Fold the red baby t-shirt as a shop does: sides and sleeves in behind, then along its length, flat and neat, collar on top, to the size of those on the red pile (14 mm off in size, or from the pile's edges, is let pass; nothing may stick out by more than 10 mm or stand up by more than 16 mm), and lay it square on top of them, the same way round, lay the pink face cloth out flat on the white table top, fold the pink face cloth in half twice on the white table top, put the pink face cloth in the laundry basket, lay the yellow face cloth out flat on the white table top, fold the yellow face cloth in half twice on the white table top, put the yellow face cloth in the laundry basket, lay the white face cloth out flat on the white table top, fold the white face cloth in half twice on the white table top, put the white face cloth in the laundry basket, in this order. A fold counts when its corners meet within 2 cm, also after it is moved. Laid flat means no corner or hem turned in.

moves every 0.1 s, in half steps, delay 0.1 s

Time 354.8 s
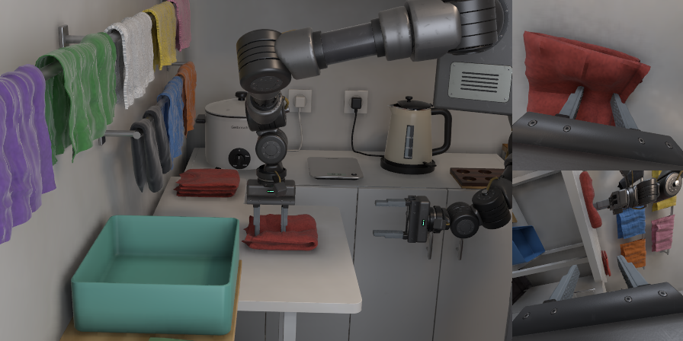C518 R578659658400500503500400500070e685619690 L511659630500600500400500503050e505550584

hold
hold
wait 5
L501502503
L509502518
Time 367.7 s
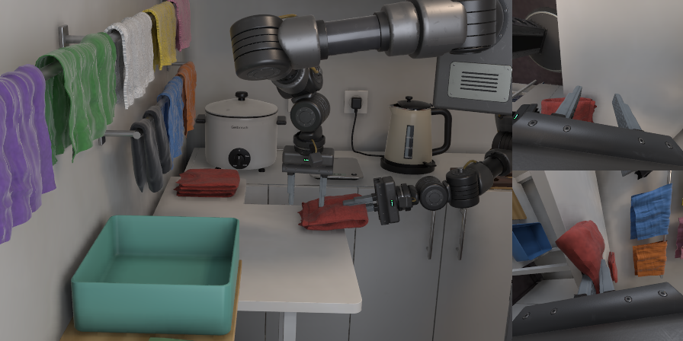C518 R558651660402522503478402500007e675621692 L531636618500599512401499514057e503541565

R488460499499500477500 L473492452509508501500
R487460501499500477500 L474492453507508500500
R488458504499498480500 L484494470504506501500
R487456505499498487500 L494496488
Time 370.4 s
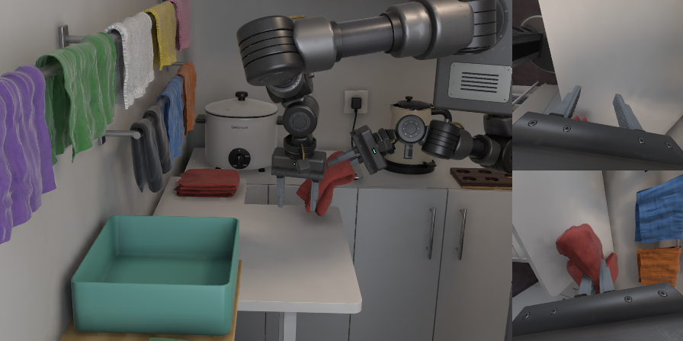C518 R548628666411546499454411499007e664624690 L525634609500598517402497520060e506540544

R456492560501500491500 L500500500
R453492565500500490500e437490588
R452494566500500490500
R452494566500500490500
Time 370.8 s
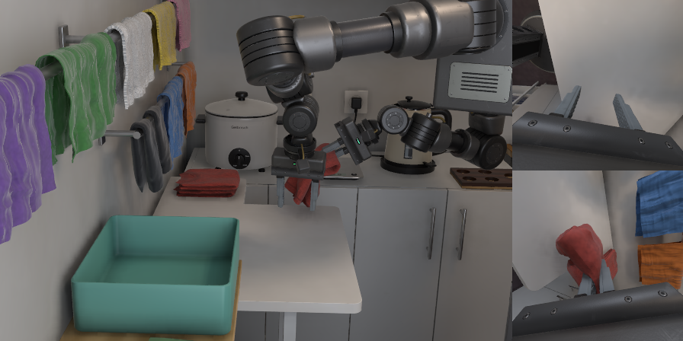C518 R540626677414550498450414499007e654623703 L525634609500598517402497520060e506540544

R453494567501500488500
R454492566501498488500
R453492565499498487500
R454498558500502483500
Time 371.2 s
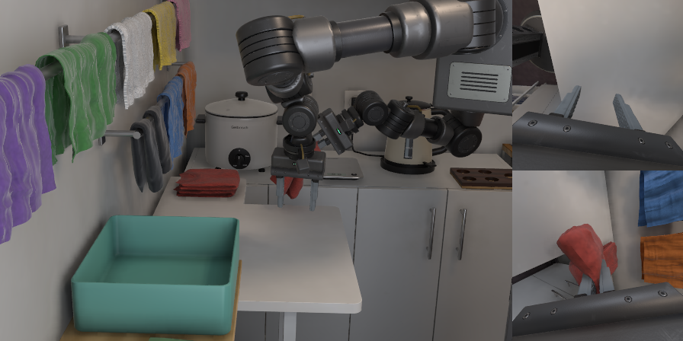C518 R530625690417556499444417498007e643619720 L525634609500599517402497520060e507540544

R455502554499504477500e414484494
R456504552499504473500e395486466
R458504554499504470500e384486436
R459506552499504470500e377482410
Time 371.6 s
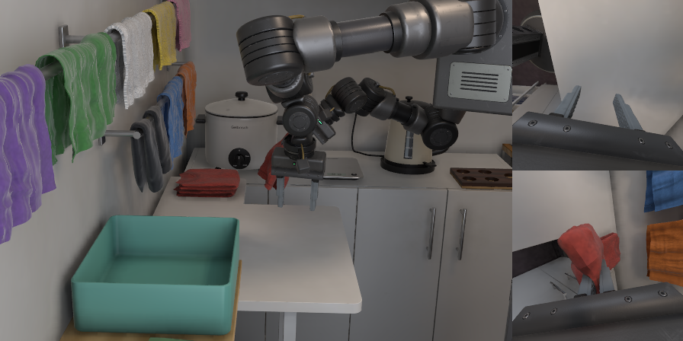C518 R521625702425567500433425500007e628615722 L525634609500599517402497520060e507540544

R461506546499504473500e386472408
R475504526501502481500e422478436
Re463486469
hold
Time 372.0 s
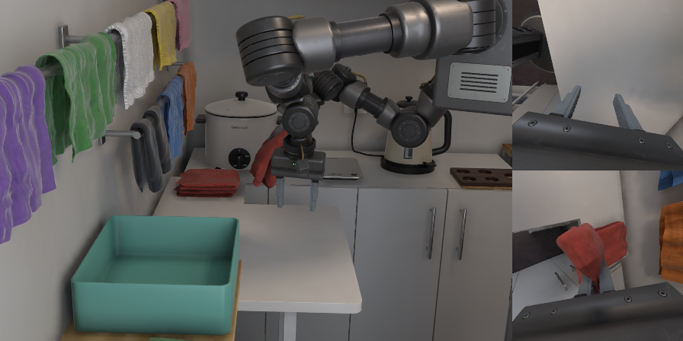C518 R513625711437578501422437502007e608611707 L525634609500599517402497520060e506540544

R503500499
hold
hold
hold
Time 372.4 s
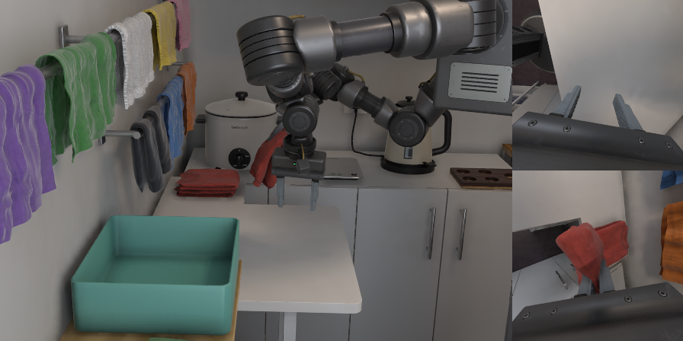C518 R514625711438579502421438502007e607611706 L525634609500599517402497520060e506540544

hold
hold
hold
hold
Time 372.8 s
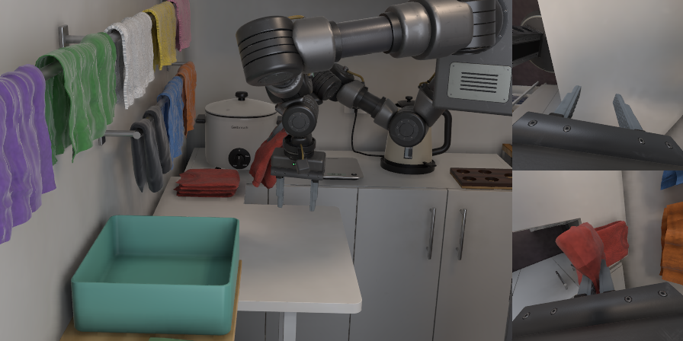C518 R513625711438579502421438502007e607611706 L525634609500598517402497520060e507540544

hold
hold
hold
hold
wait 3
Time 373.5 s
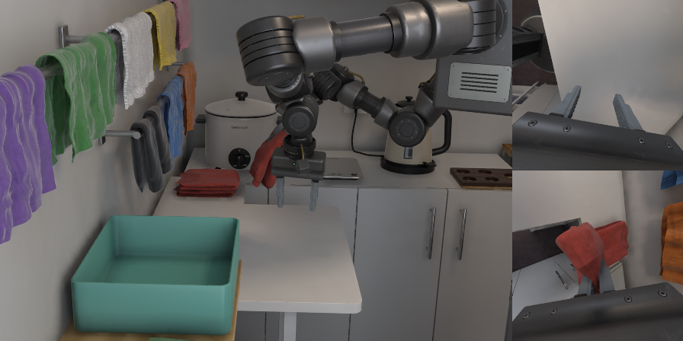C518 R514625711438579502421438502007e607611706 L525634609500599517402497520060e507540544

R500500500501498498500
R500500500508488498500e493498493
R501498498516478499500
R501500498521472498500
R500500500523470499500
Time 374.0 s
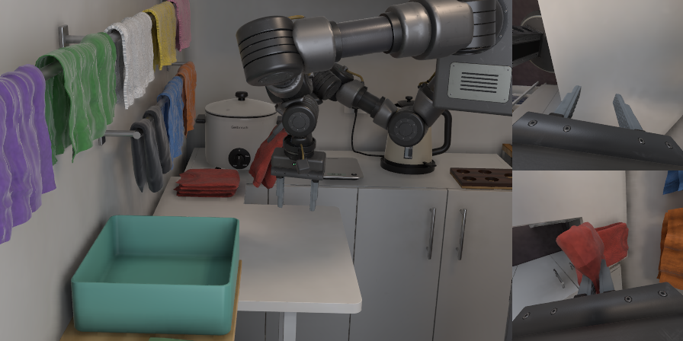C518 R514625710439579502421439493007e606610706 L525634609500599517402497520060e506540544

R502502501524470497500
R502500501523470499500
R500498500524468500500e504490537
R500500500524468500500
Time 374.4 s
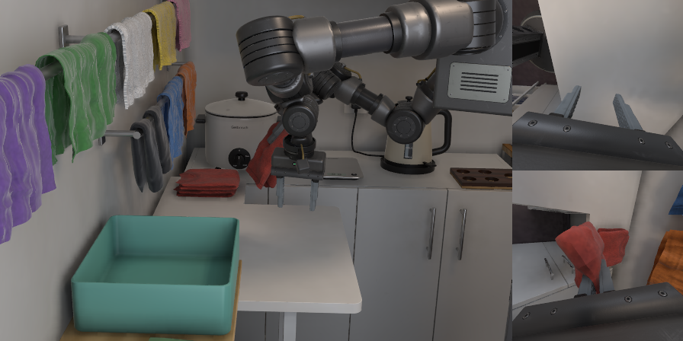C518 R514625710439579502424443468007e605609710 L525634609500599517402497520060e506540544

R500500500524468500500
R500500500523470499500
R500500500523470499500
R500500500523470499500
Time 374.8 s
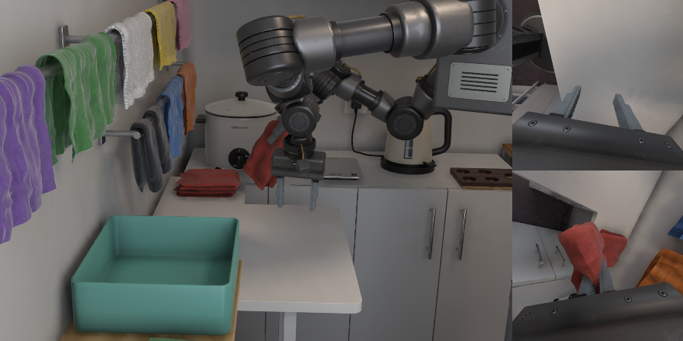C518 R514625711439579502434450444007e606607717 L525634609500599517402497520060e507540544

R500500500523470499500
R500500500524468500500
R500500500524468500500
R502498501524470500500
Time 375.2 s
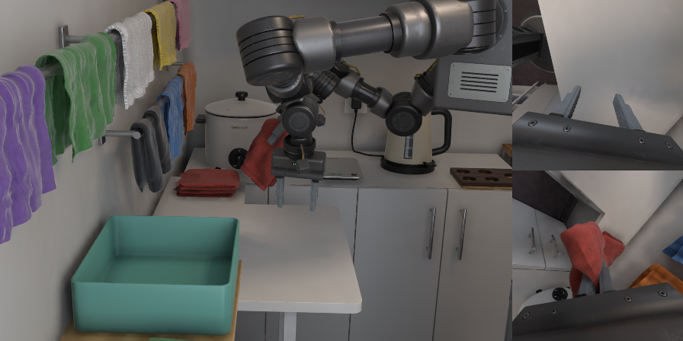C518 R514625710439579502447461425007e606605722 L525634609500599517402497520060e507540544

R500498500523470499500
R500500500523470499500
R500500500523470499500
R502500501524470500500
